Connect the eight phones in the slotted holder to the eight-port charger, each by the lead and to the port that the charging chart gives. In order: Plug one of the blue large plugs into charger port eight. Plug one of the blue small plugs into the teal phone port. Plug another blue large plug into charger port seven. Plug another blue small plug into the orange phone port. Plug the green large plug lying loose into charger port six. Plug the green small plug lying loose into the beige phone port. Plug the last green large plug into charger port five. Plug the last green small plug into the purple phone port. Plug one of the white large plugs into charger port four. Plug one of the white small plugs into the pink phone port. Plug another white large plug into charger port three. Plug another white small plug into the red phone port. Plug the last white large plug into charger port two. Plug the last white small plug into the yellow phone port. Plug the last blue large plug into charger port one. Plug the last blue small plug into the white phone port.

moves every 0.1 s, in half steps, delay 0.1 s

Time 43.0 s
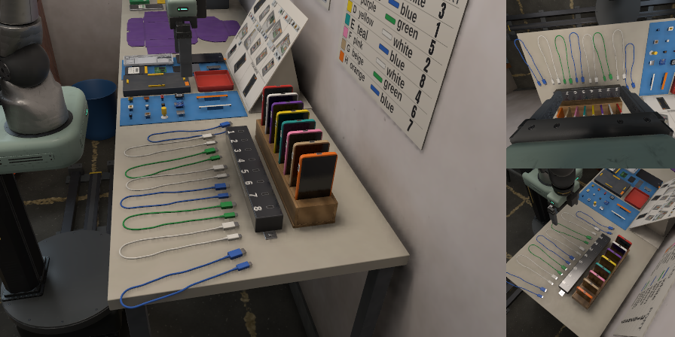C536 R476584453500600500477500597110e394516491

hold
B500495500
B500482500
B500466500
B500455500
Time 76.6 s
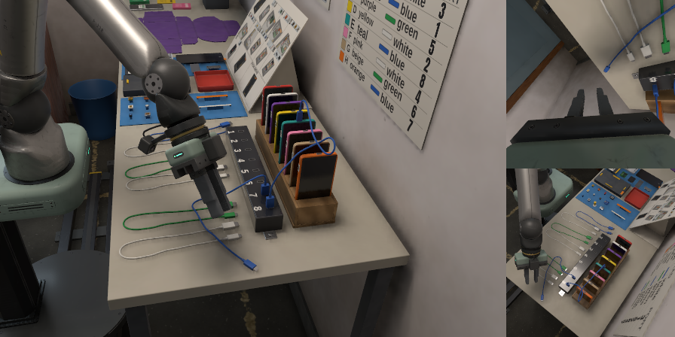C536 R499625390543578454537532587023e408536464

R526562515522532466500
R529564514520530467500
R530560505515524472500
R526546493509514482500
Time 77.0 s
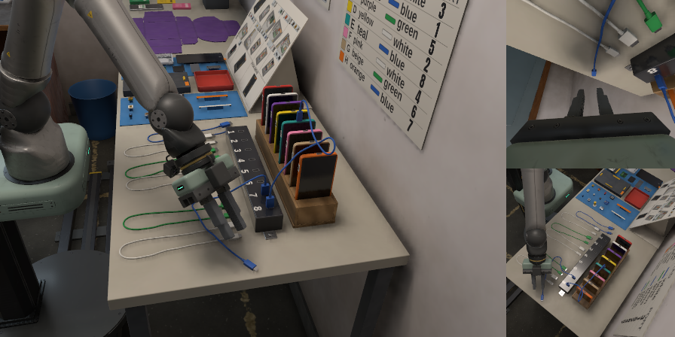C536 R505638392551573454562505578023e417540464

R520530487
R513514490
hold
hold
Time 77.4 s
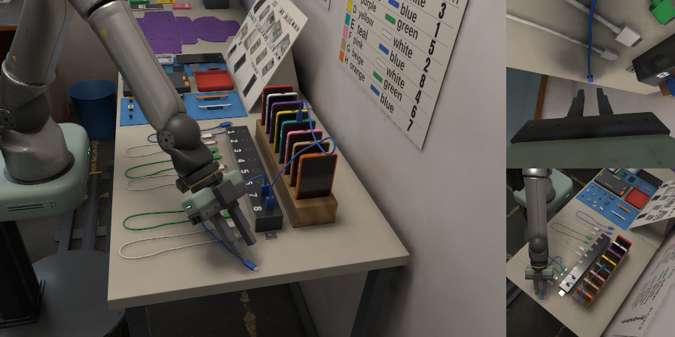C536 R509644390553571454565500576023e424544461

hold
R500500500
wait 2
R503510497
R509522495
R511528494
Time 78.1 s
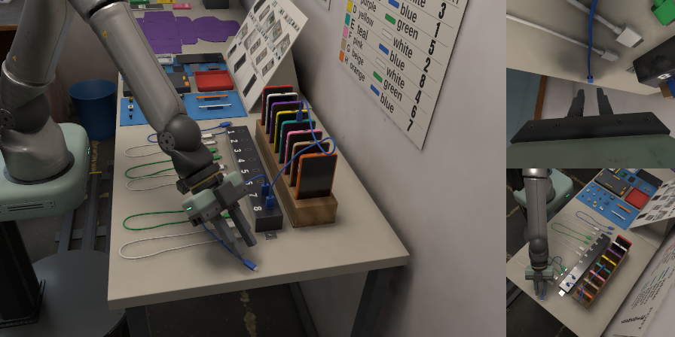C536 R509645390553571454565500576023e424544461

R509528495500498500500
R503524497
R501518498
hold
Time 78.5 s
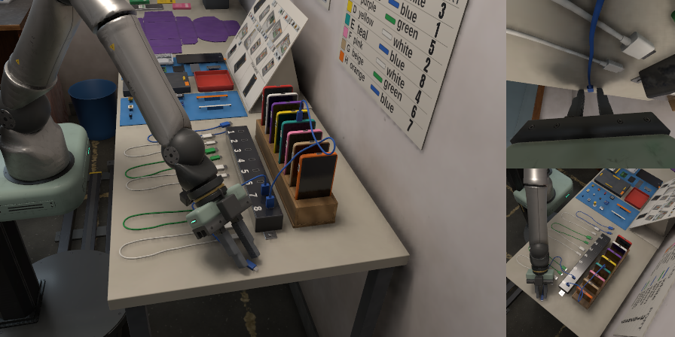C536 R511651389554571455565500576023e429548458

R500504500
R499500502500500500477
hold
R500500500
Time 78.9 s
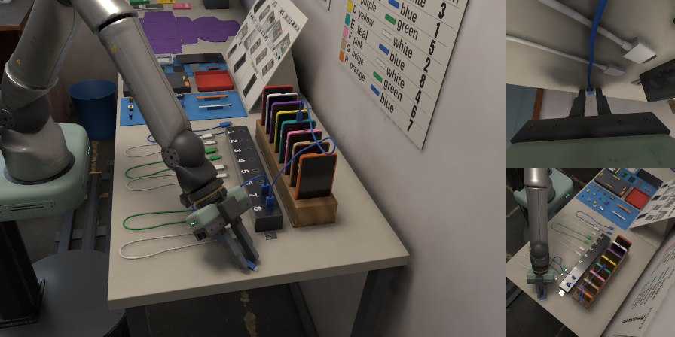C536 R511652389554571455565500576011e429548458

hold
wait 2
R498480499
R496458499
R487432501495494507500
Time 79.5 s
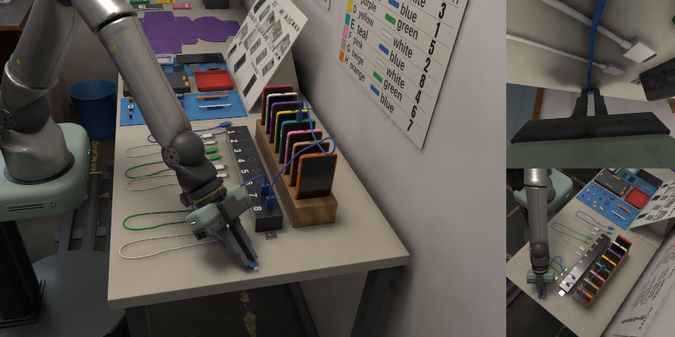C536 R511650389554571455565500576011e428547458

R479418505491488518500
R472416511486482529500
R469426514481476538500
R468430515480472539500e454478514
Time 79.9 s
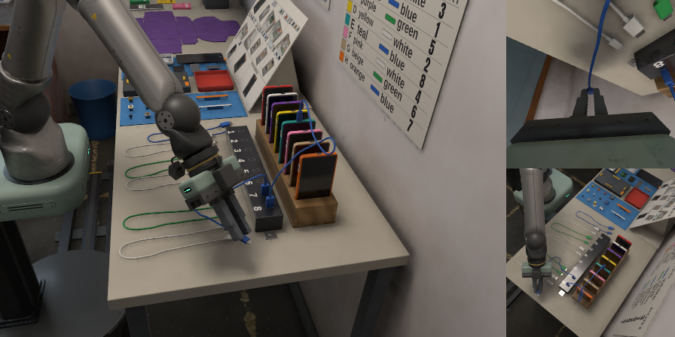C536 R506634390548575454557513581011e417540463

R470432516479470541500
R475432514481470542500
R484434518482470540500
R491434518482468540500
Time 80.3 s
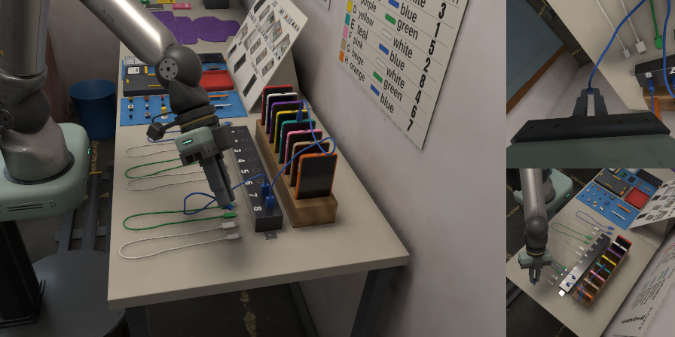C536 R500618393535580452529539587011e408536466

R496434520485468539500
R503438520485468539500
R507438520485466539500
R513442520485464539500
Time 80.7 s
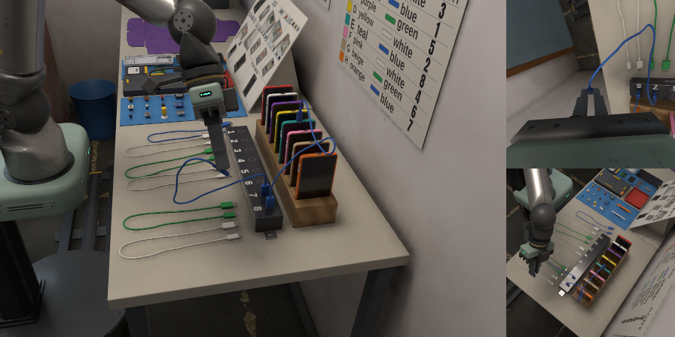C536 R498604397523583449493554584011e406535467

R517448522485464537500
R525456525485464537500
R531464525486464535500
R537478525486462535500
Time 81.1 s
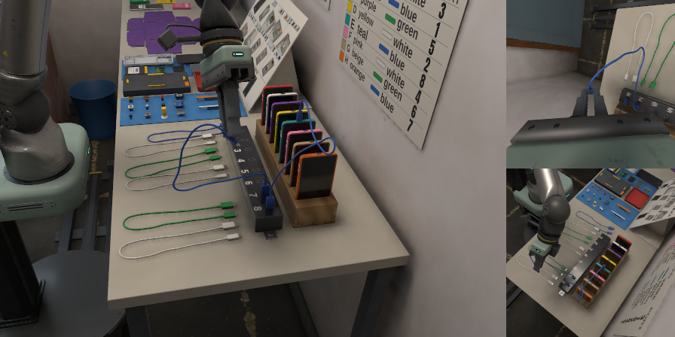C536 R502592403513582444455555571011e410537468

R540486529484462535500
R550496532485460533500
R554504532486460531500
R558512532486460531500
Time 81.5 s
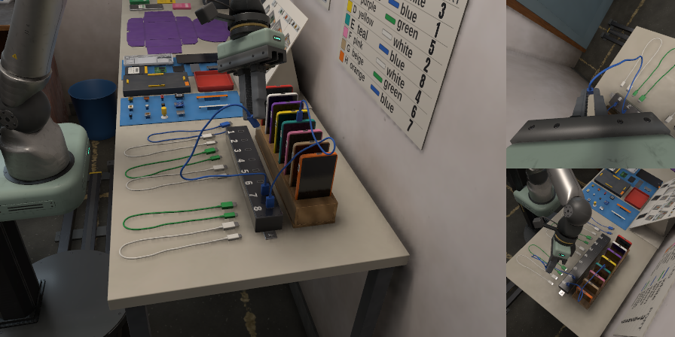C536 R512588409509579439424545547011e419540468

R560514532486458531500
R560516532486458531500
R560516534486458529500
R560520534486458529500
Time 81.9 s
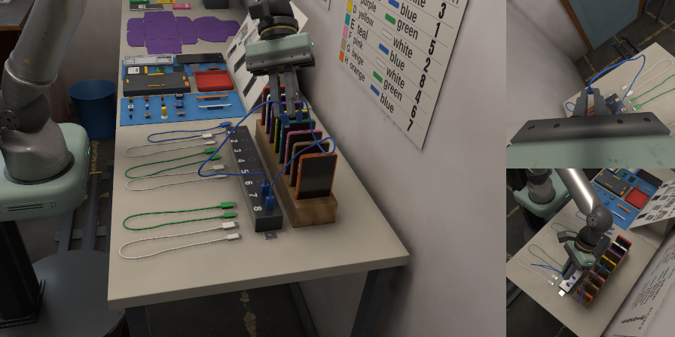C536 R525591416510574434405527515011e429546470

R560524532485460528500
R554542526485464526500
R543560517489468522500
R525556508493480512500
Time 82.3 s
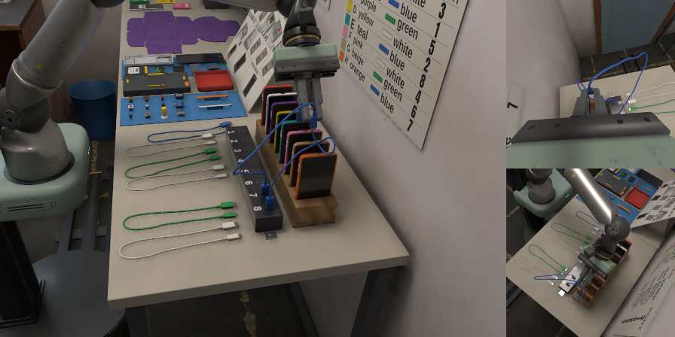C536 R537598423515570430401505484011e439553471

R510542502497492503500
R503522499500498500500
hold
R500500500
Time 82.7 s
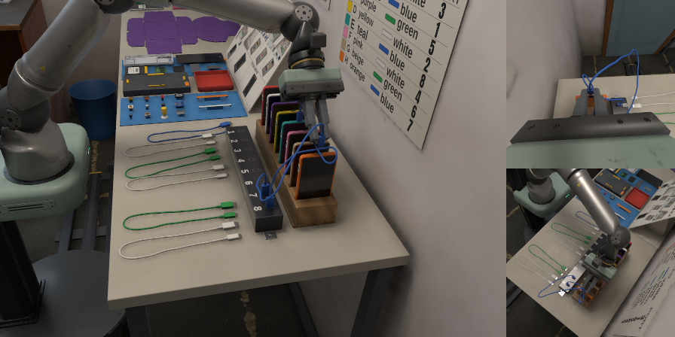C536 R541607424518568429403499474011e441555472

hold
hold
hold
hold
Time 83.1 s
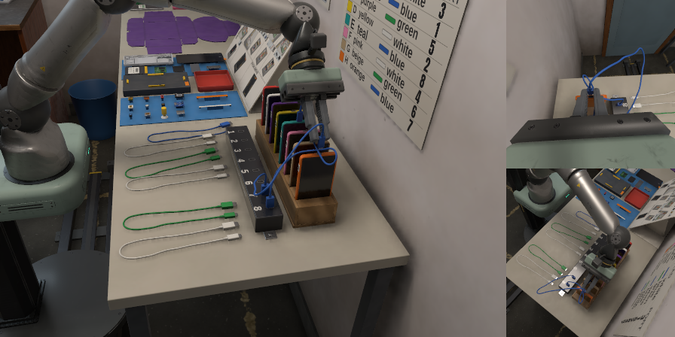C536 R541607424518569429403499474011e441555472

hold
hold
hold
R500502500
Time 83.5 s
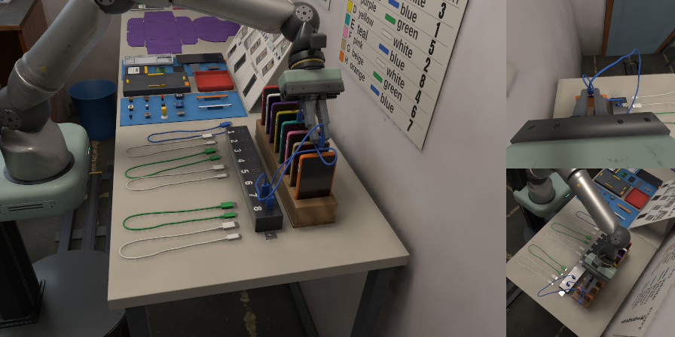C536 R541607424518569429403499474011e441555472

R499508502502500501500
R499512504
R500512504502500501500
R501510503
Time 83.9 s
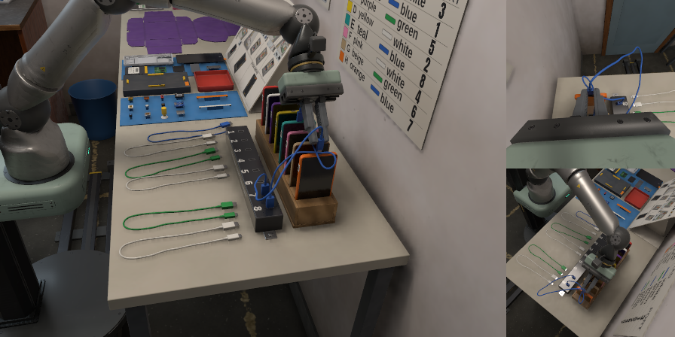C536 R541609424517569430403498474011e441555472

R500512500
R500514500
R500518500
R500522500
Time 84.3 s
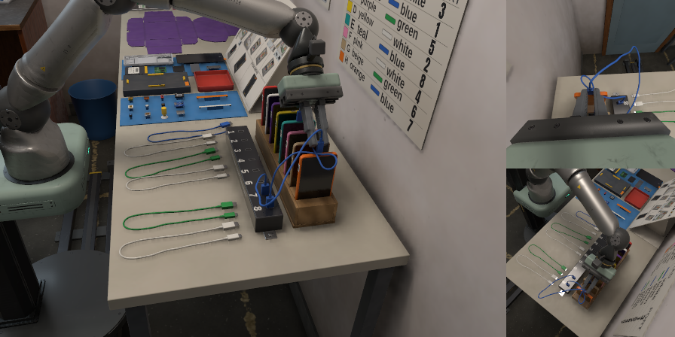C536 R541610424518569430403499474011e442555472

R500520500
hold
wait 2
R498508499
R498502499503500503515
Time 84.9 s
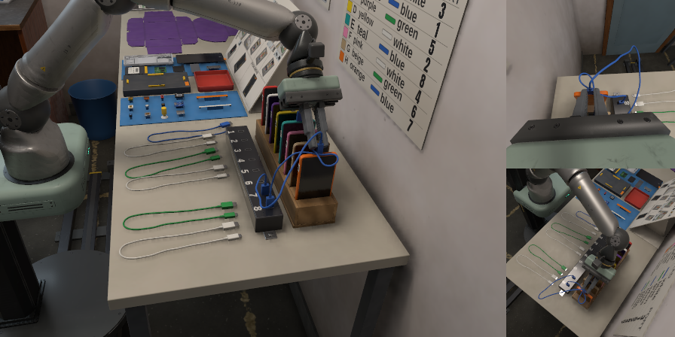C536 R541611424518569430403499474011e442555472

R498500499503500503508
R500500500502500501500
hold
R499498502
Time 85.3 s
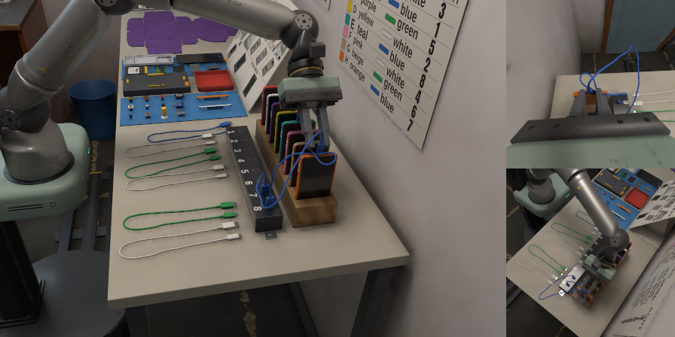C536 R541611425517570431403498474019e442555472

R496488511
R493476523
R491454529
R485434528
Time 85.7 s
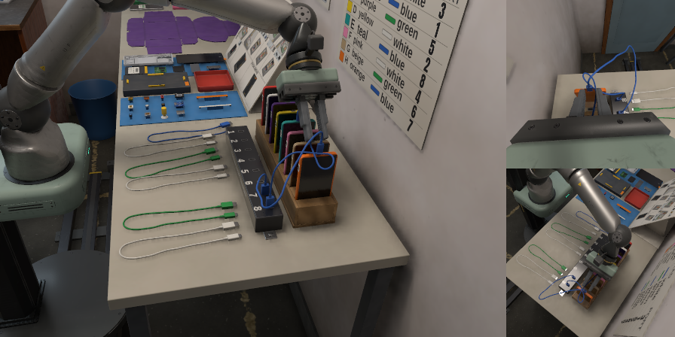C536 R540608428517570431403498474019e441554473

R467420524503504499500
R449418514510510497505
R422446506519520497500
R400482502527528496500
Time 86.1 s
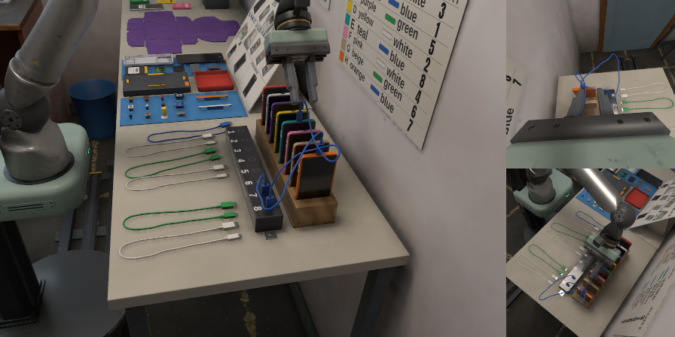C536 R531591432515573433402501479024e433548474

R390500502532534495500
R386506500532536495500
R388508501532534495500
R389506499534534496505
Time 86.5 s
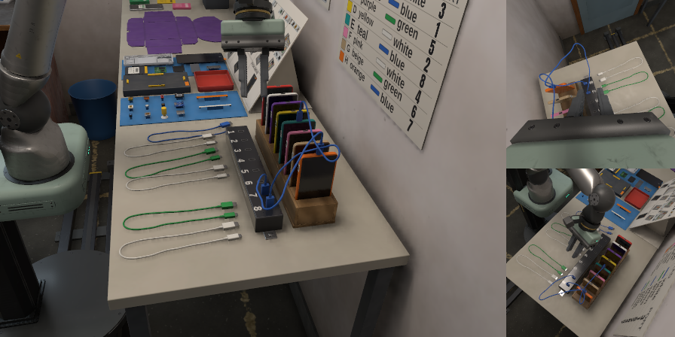C536 R507591433504586450400507505024e417539472

R399504499531532497500
R414504500527528498496
R435504500519520497500
R458504498512512498500
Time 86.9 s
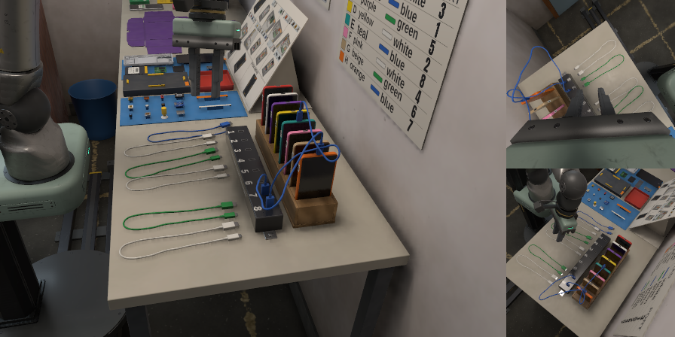C536 R486592433498595469404507528025e401533472

R481502499506506500500
R494500500
hold
hold
hold
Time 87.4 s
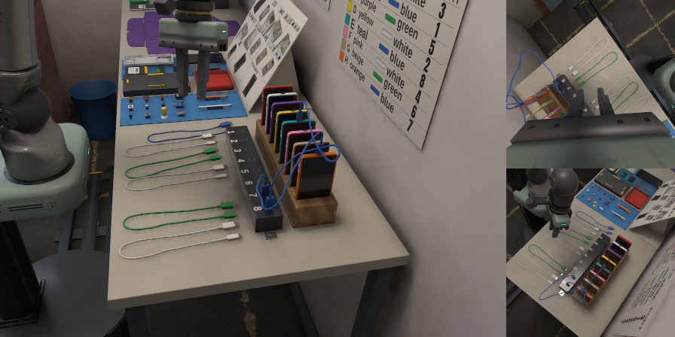C536 R482592433497596473405506532025e396532473

hold
B500504500
B500516500
B500531500
B500544501
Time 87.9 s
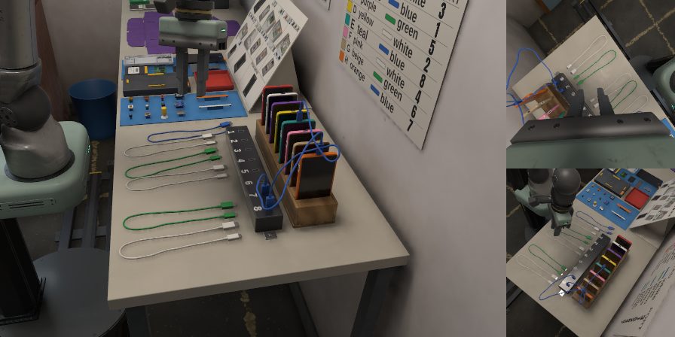C536 R481592437497596473405506532025e396532475

B500551501
R500500500 B500553500
B500549500
B500539501
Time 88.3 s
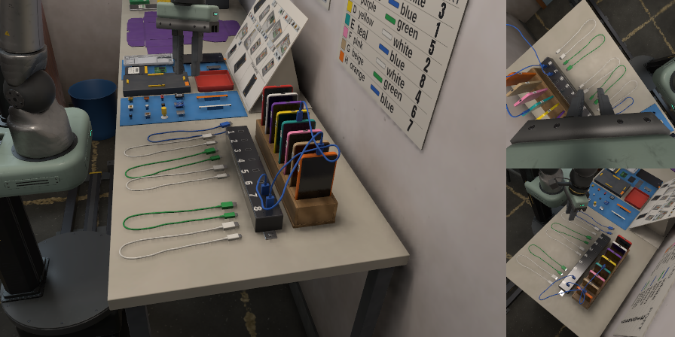C536 R476592459497596473405506532025e391532496

B500525501
hold
hold
hold
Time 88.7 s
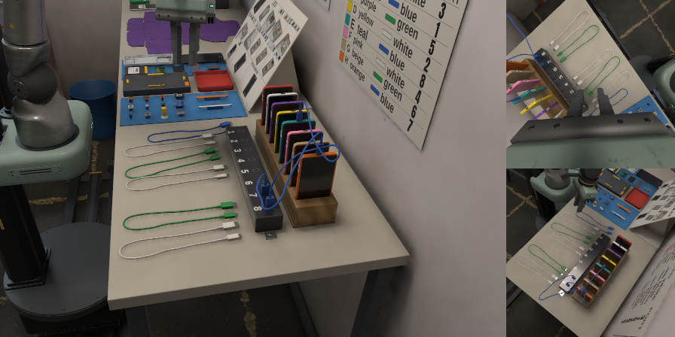C536 R474592468497596473405506532025e388532508

hold
hold
R500502500503502499500
R502516505509508495500
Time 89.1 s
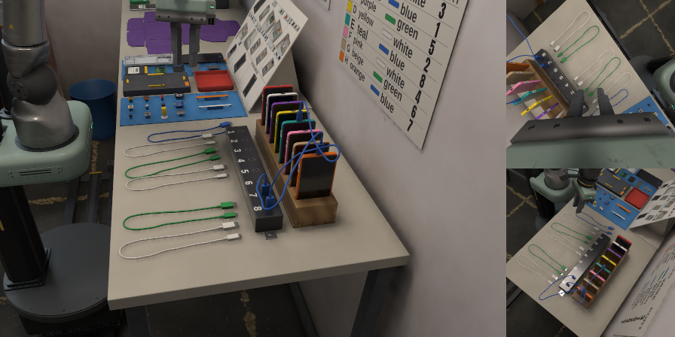C536 R474592468497596473405506532025e388532507

R503532510517514490500
R502548516526522482500
R503558519532528478500
R505562521535530477500
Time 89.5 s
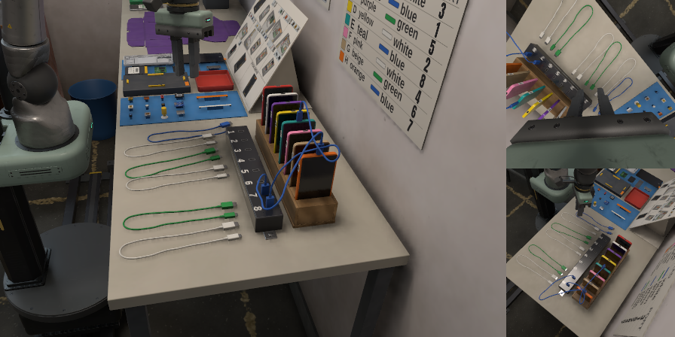C536 R475602471507599491413510548025e387532507

R505560519537530478500
R503560519537530478500
R503562519535530477500
R503564519536530475500
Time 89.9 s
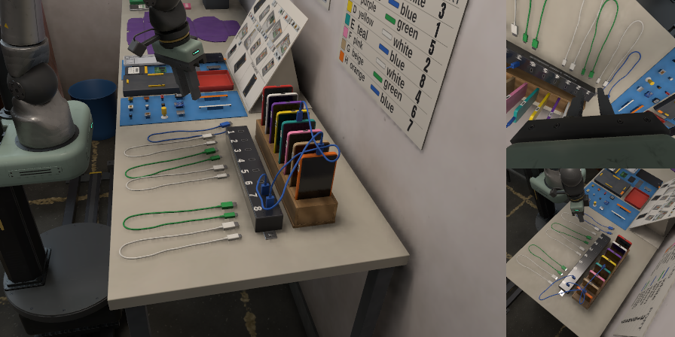C536 R476614475522597512426508567025e385532506

R505568515536530475500
R508574512532530474500
R512580509528530472500
R517578505521528474500
